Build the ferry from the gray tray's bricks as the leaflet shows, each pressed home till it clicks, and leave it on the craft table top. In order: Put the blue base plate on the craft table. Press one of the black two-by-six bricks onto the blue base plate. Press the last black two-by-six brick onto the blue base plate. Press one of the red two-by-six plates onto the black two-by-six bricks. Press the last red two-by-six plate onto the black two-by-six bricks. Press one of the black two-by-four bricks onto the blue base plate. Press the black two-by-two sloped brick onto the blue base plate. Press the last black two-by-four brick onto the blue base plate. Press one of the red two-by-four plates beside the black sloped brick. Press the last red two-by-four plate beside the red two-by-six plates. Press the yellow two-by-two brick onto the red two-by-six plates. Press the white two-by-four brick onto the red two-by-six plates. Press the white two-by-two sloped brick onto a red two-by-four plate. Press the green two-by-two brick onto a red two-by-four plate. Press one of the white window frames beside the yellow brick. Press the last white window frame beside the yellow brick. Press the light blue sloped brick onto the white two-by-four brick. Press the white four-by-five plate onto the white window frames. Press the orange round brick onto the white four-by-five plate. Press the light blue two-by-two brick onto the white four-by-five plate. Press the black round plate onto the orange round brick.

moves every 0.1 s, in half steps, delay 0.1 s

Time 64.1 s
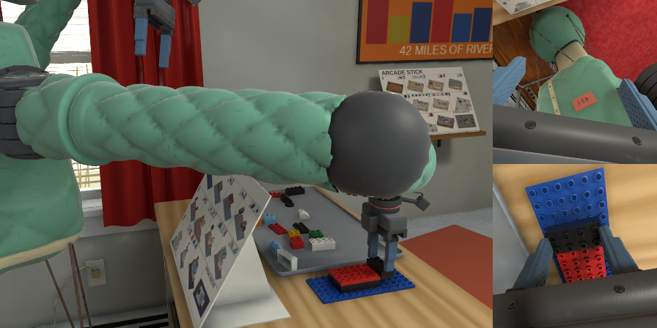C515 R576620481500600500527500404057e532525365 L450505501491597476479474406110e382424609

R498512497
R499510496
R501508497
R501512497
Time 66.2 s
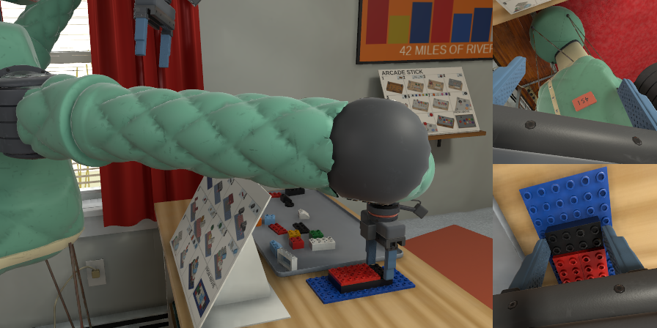C515 R575623481501600500527500404066e532526365 L450505501491597476479474406110e382424609

R499494496
R499480496
R495474508501500502476e521488539
R489478527
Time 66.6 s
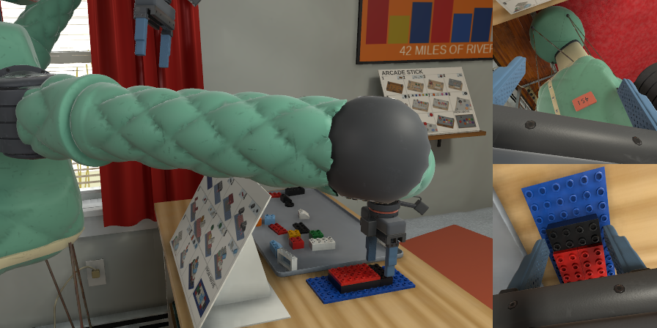C515 R575619481500600500527500404044e532524365 L450505501491597476479474406110e382423609

R481482555
R472488588
R466492608e552500626
R464494610e549498633
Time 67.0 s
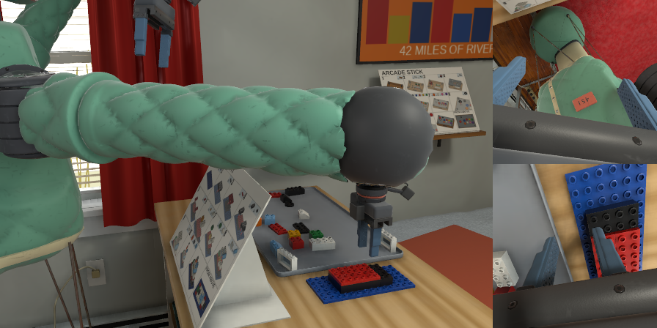C515 R570616499500600500527500404042e538523378 L450505501491597476479474406110e382423609

R462492613500500500500e545500638
R461494609e539506640
R462494613e534506643
R465496611e528508644
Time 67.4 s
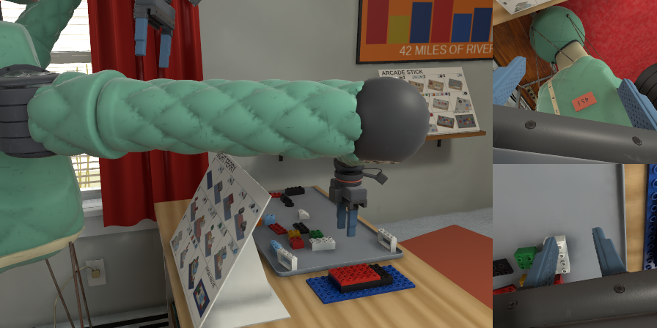C515 R562615523500600500527500404042e545522399 L450505501491597476479474406110e382423609

R464498612e521508646
R462500613
R464502612
R464502612
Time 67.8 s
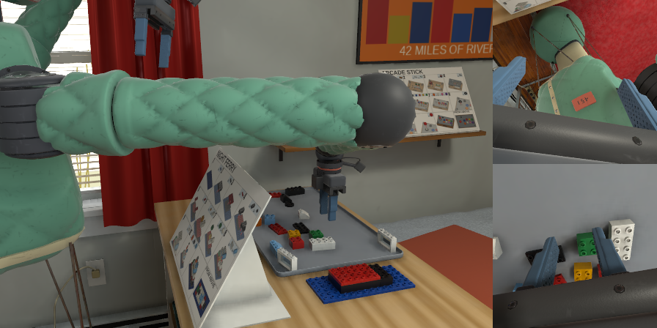C515 R554615548500600500527500404042e548523423 L450505501491597476479474406110e382423609

R462502611
R461504612e489520648
R462506611e482520655
R465506611e475524648
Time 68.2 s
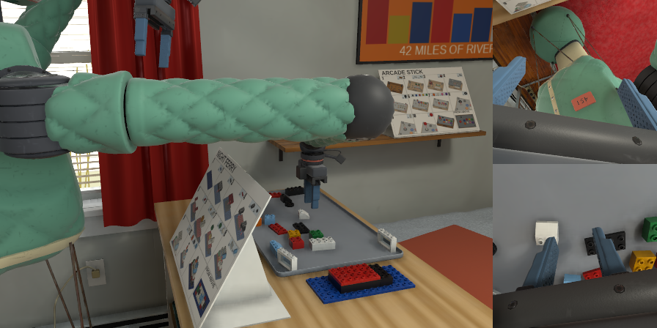C515 R547615572500600500527500404042e547524447 L450505501491597476479474406110e382423608

R462508611e468532652
R461510612e460536651
R462510611e453538650 Le500532536
R465506611e444532652
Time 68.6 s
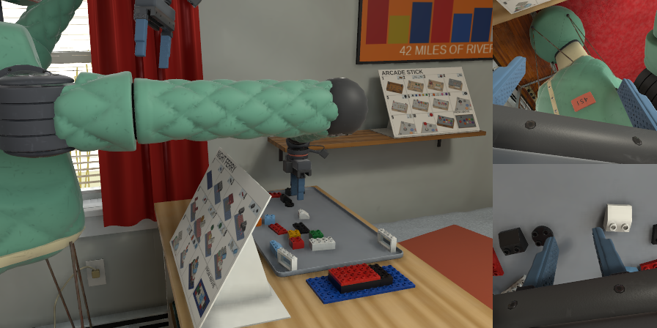C515 R540617594499600499527499404042e543527465 L450505502491597476479474406110e383423608

R466518594502498499500
R476514569
R487512535
R495506510
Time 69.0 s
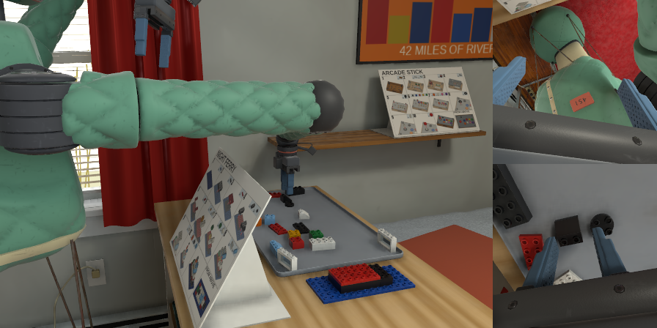C515 R534621613500600499528500404042e535530485 L450505502491597475479474406110e384422607

hold
hold
hold
R501514497
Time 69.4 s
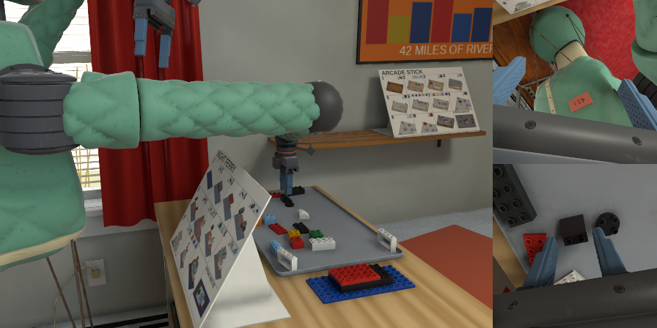C515 R533620613500600500528500404042e535529485 L450505501491597476479475406110e384422606

R500526500
R501530502
R503520501
R502512499
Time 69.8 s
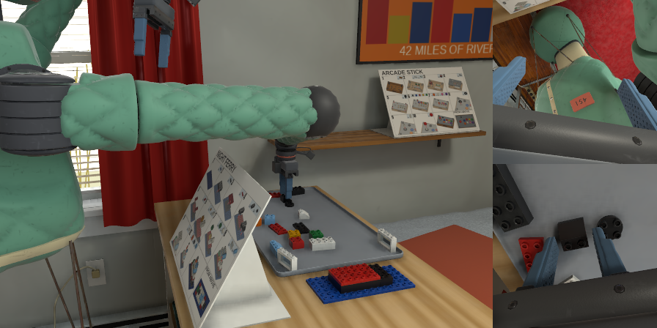C515 R533625613500600500528500404042e534533487 L450505501491597476479474406110e383422608

R501506497500500500460
hold
R500498493
hold
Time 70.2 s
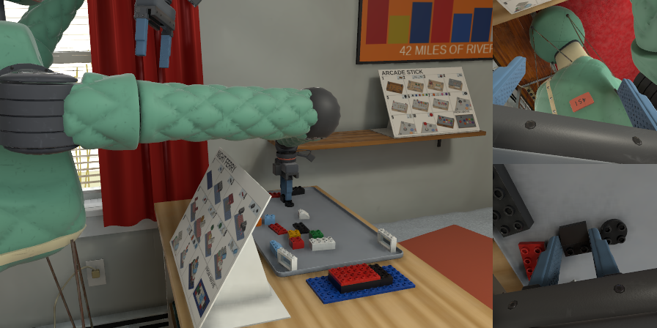C515 R534626614500600500528500404031e535533486 L450505502491597475479474406110e384422607

R501496494
R501484497
R502474496
R507472481
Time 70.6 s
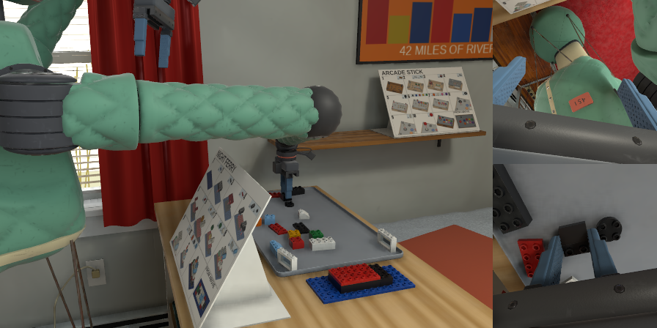C515 R534622613500600500528500404031e535531485 L450505501491597476479474406110e384422607

R516478459
R528480426
R540482397
R545486382
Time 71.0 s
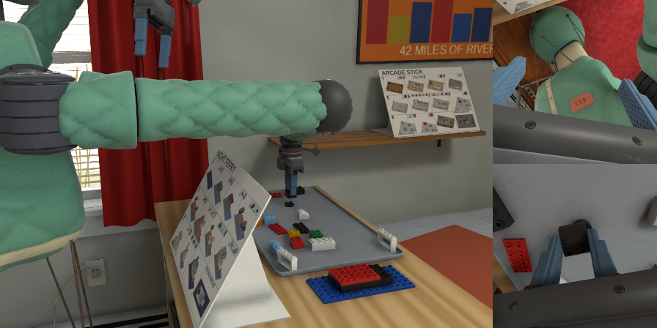C515 R539618599500600500528500404031e541527471 L450505502491597475479474406110e384422607

R542490382
R542492382e514502441
R541492384
R544494388
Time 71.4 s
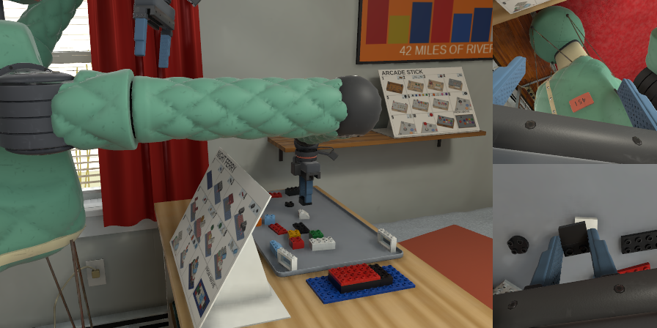C515 R548615574500600501528501404031e546524447 L450505500491597476479475406110e383421607

R542498389
R543498391
R545498389e502504434
R544500385e501502435
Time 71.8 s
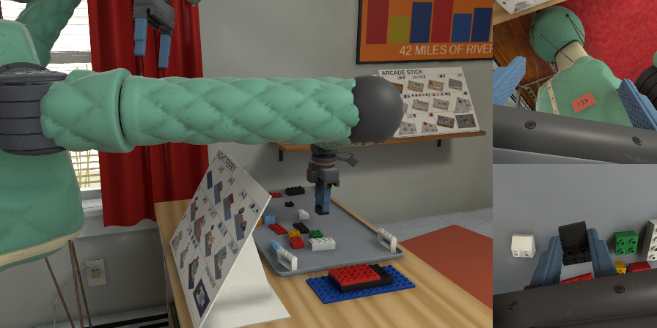C515 R557615551500600500528500404031e548523425 L450505501491597475479474406110e383423609

R542498382e496504431
R541498384500502500500e493506435
R541502384e492504443
R543504386
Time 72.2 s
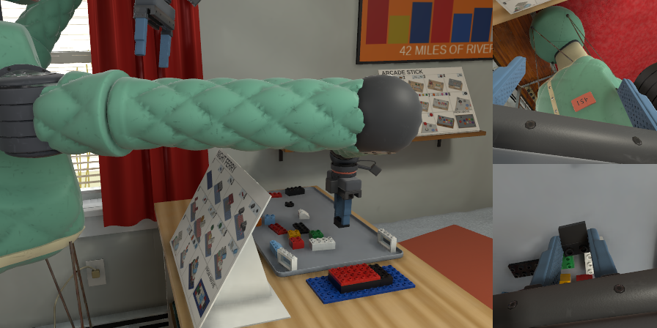C515 R565614529500600500527500404031e546522407 L450505501491597476479474406110e383423609

R543504386
R543506386
R543508386e484506450
R545510382e484502453
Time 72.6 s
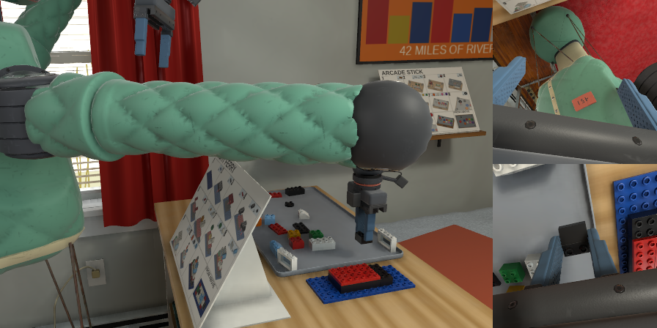C515 R576615502500600500527500404031e540523382 L450505501491597476479474406110e382424609

R541510387
R530514411
R520518439
R511514469
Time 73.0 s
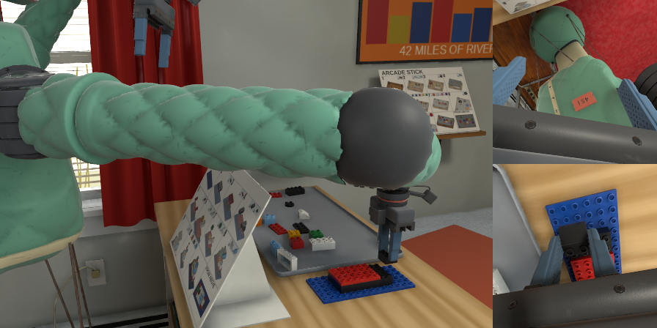C515 R582618484500600500527500404031e534524369 L450505501491597476479474406110e382424609

hold
hold
hold
R502506499
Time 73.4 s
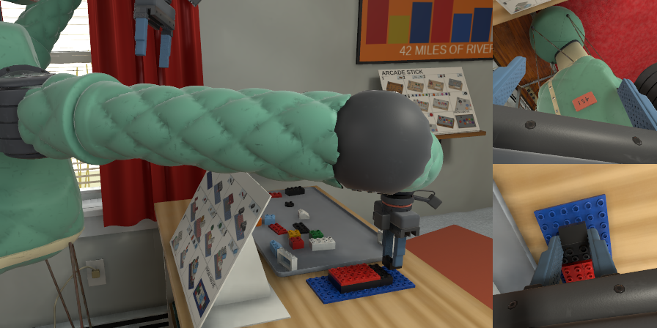C515 R583618483500600500527500404031e534524368 L450505501491597476479474406110e382424609

R503512501
R503522501
R501528497
R498524497
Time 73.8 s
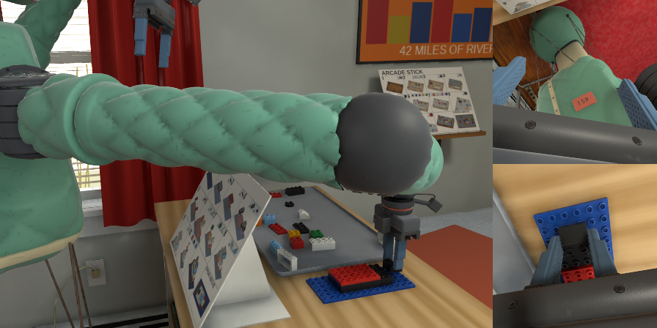C515 R584622483500600500527500404031e534525370 L450505501491597476479474406110e382424609

R498516497
R498510497
R498508497
R499510498
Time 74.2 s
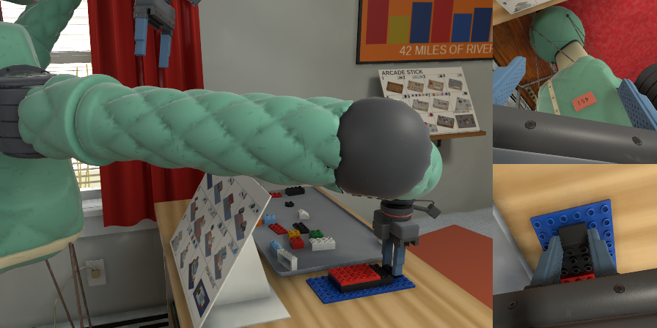C515 R583624483500600500527500404031e534526370 L450505501491597476479474406110e382424609

R501512497
R501516497
R501520497
hold
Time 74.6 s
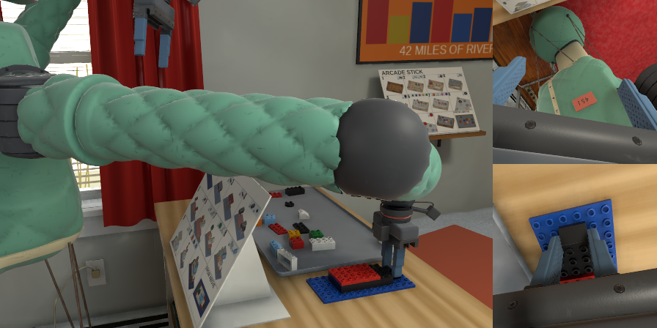C515 R583625483500600500527500404031e535527370 L450505501491597476479474406110e382424609

hold
R499508496
R499502496
R499500496
hold
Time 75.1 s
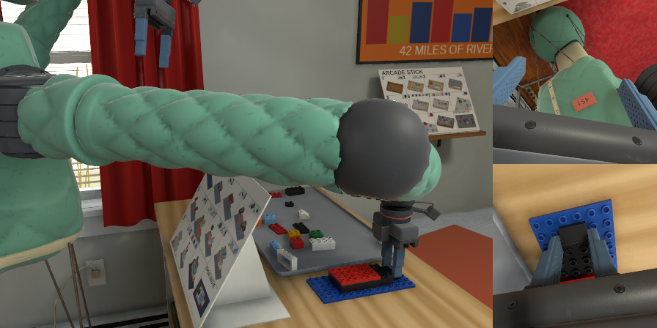C515 R583625483500600500527500404031e535527370 L450505501491597476479474406110e382424609

hold
hold
hold
hold
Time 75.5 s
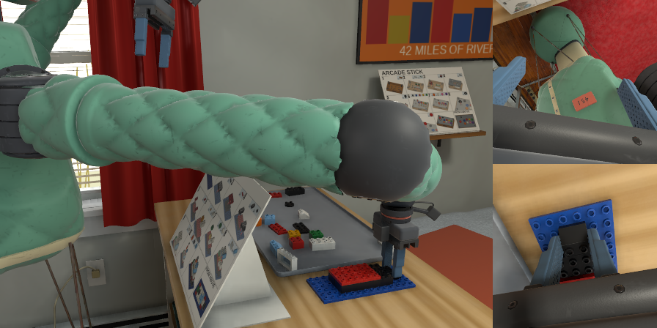C515 R583625483500600500527500404031e534527370 L450505501491597476479474406110e382424609

R501500497500500500510
R501500497500500500509
hold
hold
hold
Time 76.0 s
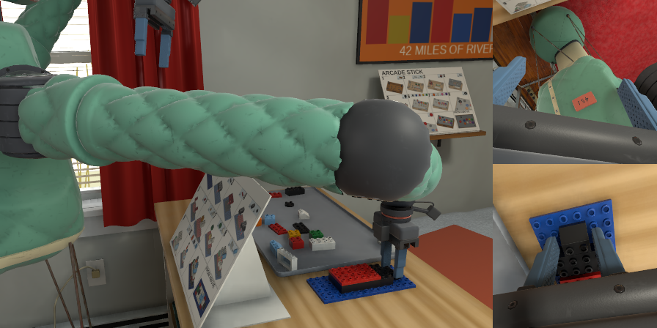C515 R583625483500600500527500404040e535527370 L450505501491597476479474406110e382424609

R498496497
R499488498
R501476497e516488532
R499470498500500500528 Le501524528
R495472515500504500500
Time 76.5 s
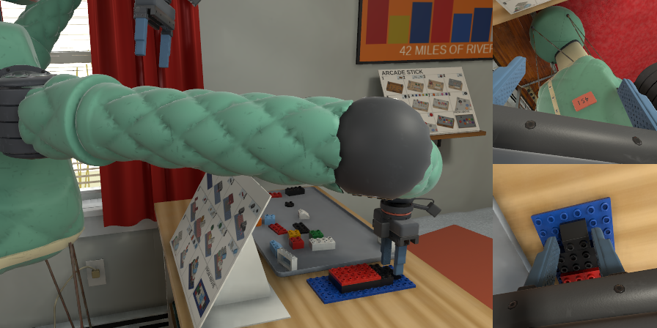C515 R583621483500600500527500404040e534524369 L450505501491597476479474406110e382424609

R489478538500510500500
R479488571500520500500
R472490600500530500500
R466492613500532500500
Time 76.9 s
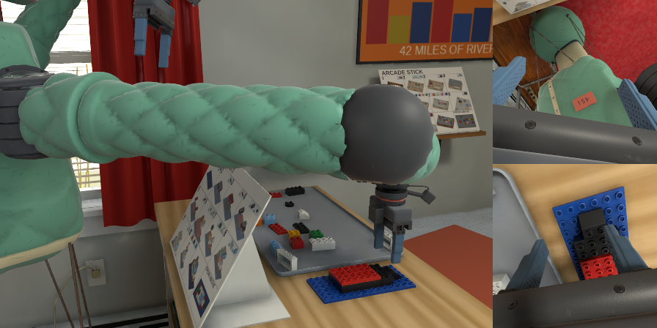C515 R580617495500600500516500401068e539523380 L450505501491597476479474406110e382424609

R467494617500534500500
R468494616502534499500e538506638
R467494615502534499500e532504640
R466496613500534500500e527506643
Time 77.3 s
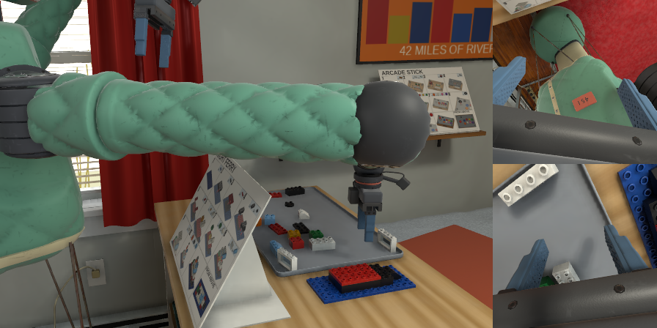C515 R574615520500600500491500400068e545523401 L450505501491597476479474406110e382423609

R467498615500534500500e521510649
R467498617502532499500e516512652
R467498615502532499500
R467500615500534500500
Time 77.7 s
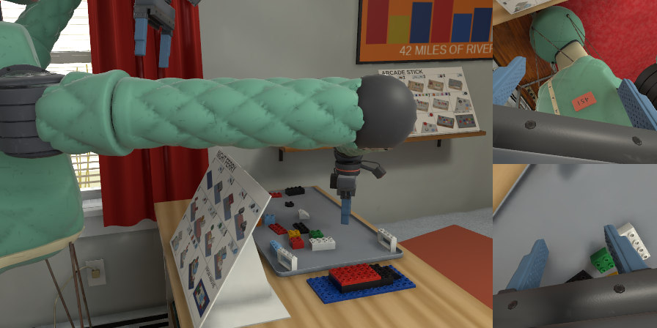C515 R567615545500600500467500406068e548523424 L450505501491597476479474406110e382423609

R467500615500534500500
R468502612502532499500
R467502615502532499500e480524652
R467504615502534499500e473524659
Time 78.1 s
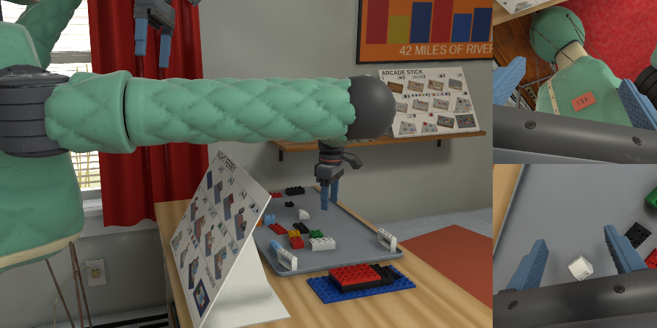C515 R560615570500600499445500417068e546525448 L450505501491597476479474406110e382423608

R467504617502534499500e464524660
R467506617502534499500
R467506615502532499500
R468508612502532499500
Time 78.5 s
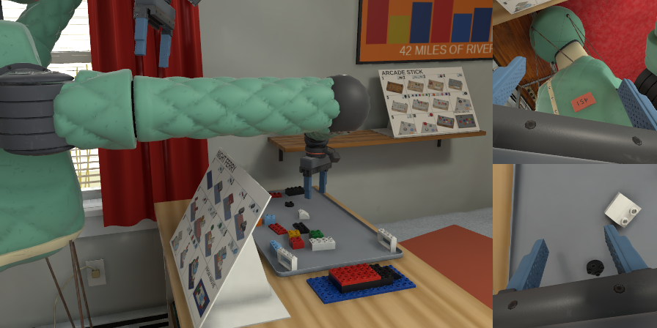C515 R553616596500600499426500433068e540526473 L450505502491597476479474406110e383422608

R469508609502532499500
R467508610502534499500
R467510610502534499500
R473514587502526499500
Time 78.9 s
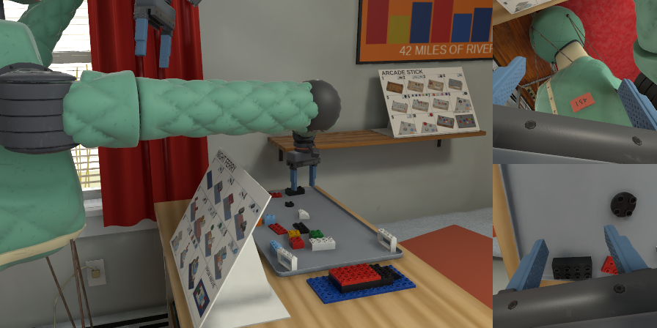C515 R546618621500600500412500453068e529530496 L450505502491597476479474406110e383421607

R483516554502516499500
R495510525502508499500
hold
hold
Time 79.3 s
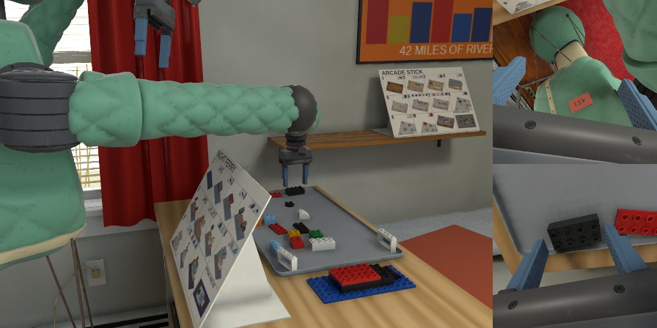C515 R545621632500600500407500464068e525533503 L450505502491597476479474406110e384421606

hold
hold
R471504503
hold
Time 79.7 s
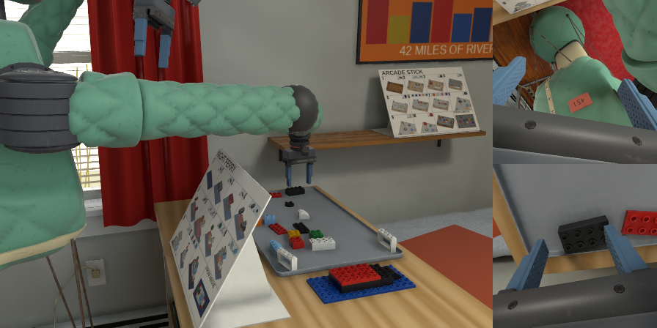C515 R546620631500600500406500465068e525533504 L450505500491597476479475406110e384421606

hold
hold
R497512499500500500500
R499520498
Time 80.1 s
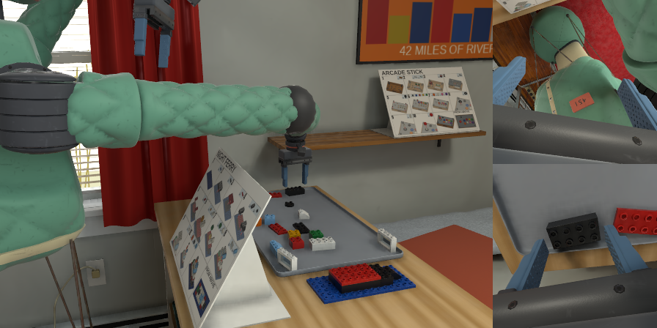C515 R543621632500600500407500463068e524533505 L450505502491597475479474406110e384421607

R498518497
R495510496500498500460
R488502496500498500460
R479502497500496500460
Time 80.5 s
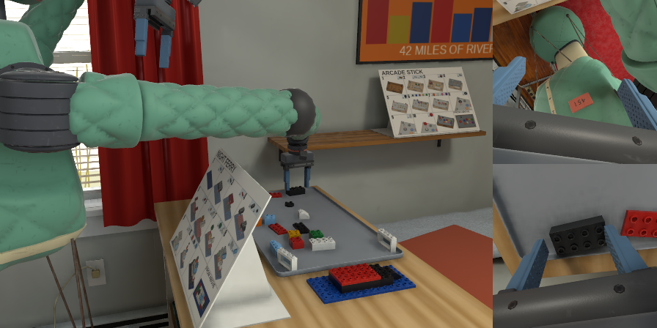C515 R546624632500600500406500465057e524535504 L450505502491597476479474406110e384421606

R476502499500496500490
R475500502500496500490
R478488503500496500490
R481476500500494500500
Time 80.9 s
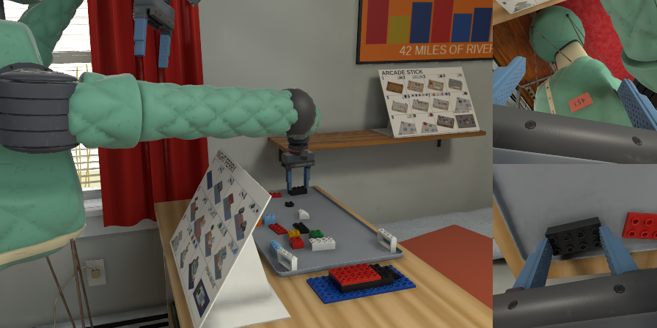C515 R545623632501600500406501465057e524534505 L450505501491597476479474406110e384421606

R485474481501490502500
R488478456499486503500
R496482421500480500500
R499482393500472500500
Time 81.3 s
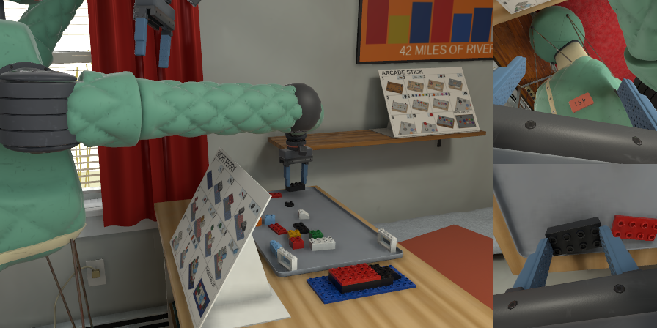C515 R543618626500600500409500458057e531529494 L450505502491597475479474406110e384421606

R505486380500470500500
R504486375498468501500
R504488382498470501500e519506452
R504492382498470501500e518504450
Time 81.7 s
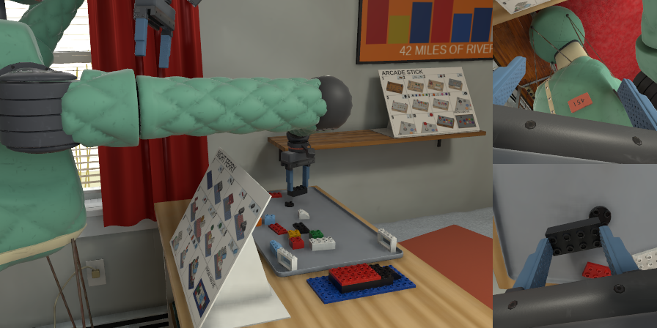C515 R543614602500600501421501439057e541525470 L450505500491597476479475406110e384421606

R504496382498468501500e517506446
R505498387498470501500
R504500385498470501500
R504498385498470501500
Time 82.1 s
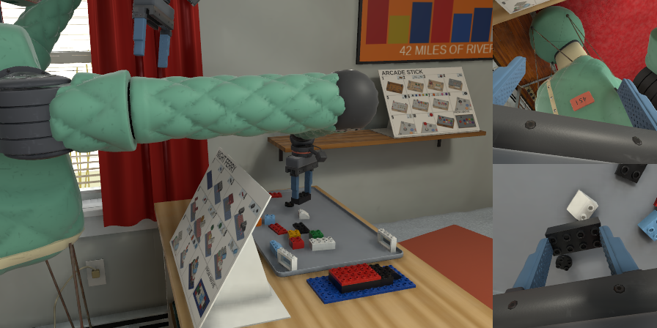C515 R543613576500600501436501423057e546522447 L450505501491597476479474406110e382424608

R503498381498468501500
R503496376498468501500e505502427
R501496377500470500500e501498432
R500496380500470500500
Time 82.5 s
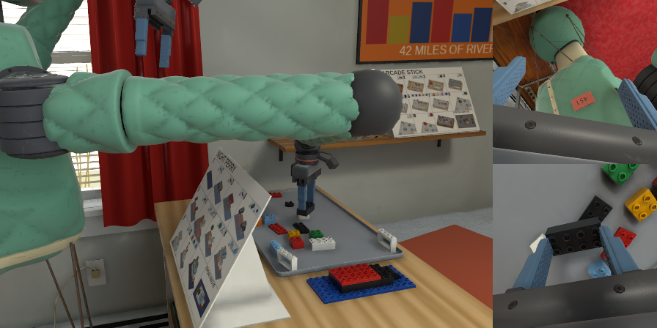C515 R544612552500600500456500410057e548520423 L450505501491597475479474406110e383422608

R501502377498470501500
R502502379498468501500
R502504382500468500500
R500504380500470500500e483500427
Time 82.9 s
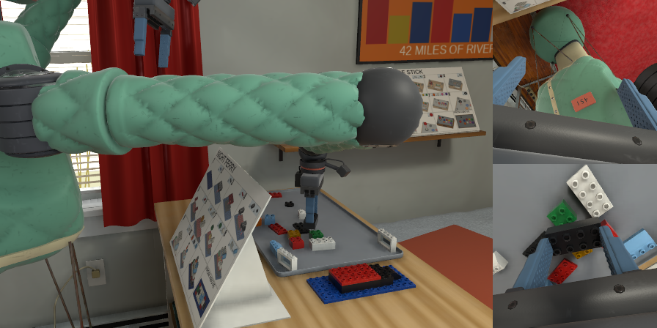C515 R544611527500600501478501402057e544520398 L450505501491597476479474406110e382423609

R502502379499470498500
R501502377497468499500
R501504377498468501500
R501508377500470500500
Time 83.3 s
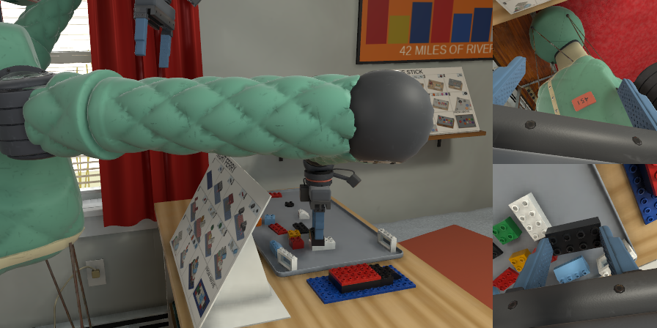C515 R544612502500600500501500400057e536520374 L450505501491597476479474406110e382423609

R502510379500470500500e465504428
R500510387498470501500
R501512411498476501500
R499516441500486500500
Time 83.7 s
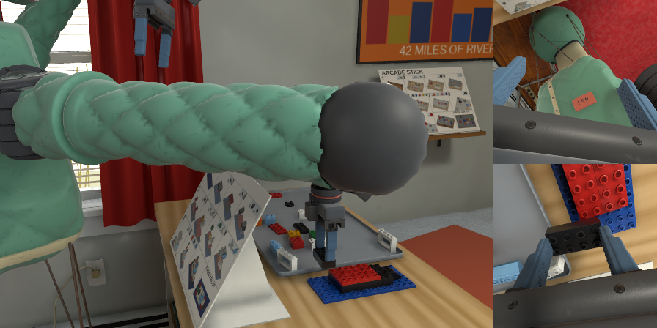C515 R544613478500600500522500403057e525522353 L450505501491597476479474406110e382424609

R501512468500492500500
hold
hold
hold
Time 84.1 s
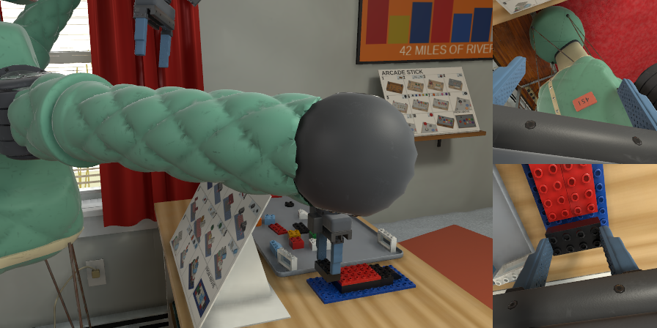C515 R544615472500600500528500404057e523523350 L450505501491597476479474406110e382424609

R501506494500502500500
R503510493
R502516496
R501522497
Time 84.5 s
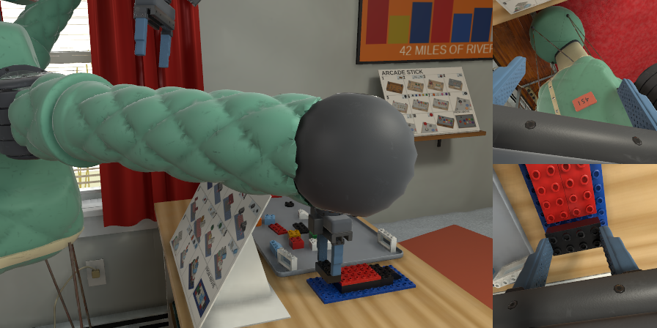C515 R545616472500600500527500404057e523523350 L450505501491597476479474406110e382424609

R499526498
R498524497
R501518497
R502512496
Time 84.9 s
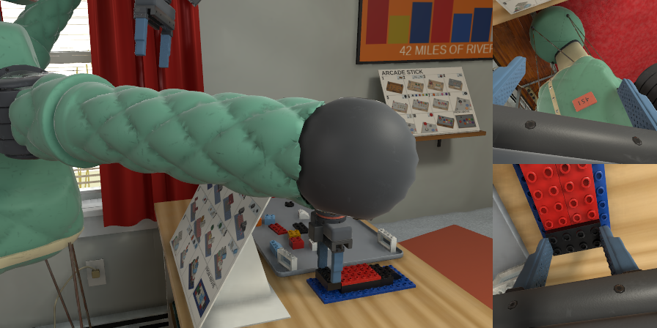C515 R545621472500600500527500404057e524525351 L450505501491597476479474406110e382424609

R501510497
R501510497
R501512497
R501516497
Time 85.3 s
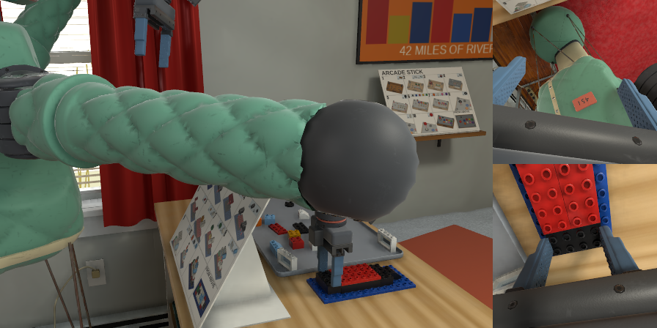C515 R545622472500600500527500404057e524525352 L450505501491597476479474406110e382424609

R499522496e526498540
R499528496
R499528496
R499522496
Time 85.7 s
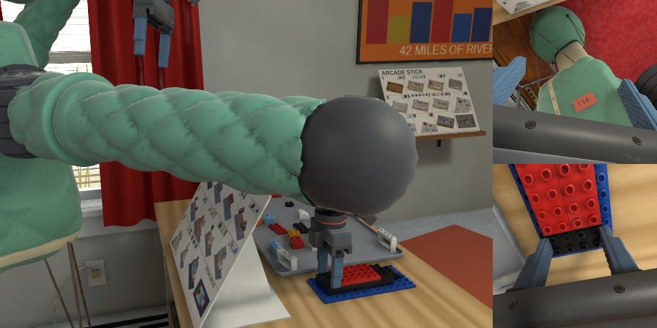C515 R545623472500600500527500404057e524524352 L450505501491597476479474406110e383423609

R499512496
R499502496
R499500496
hold
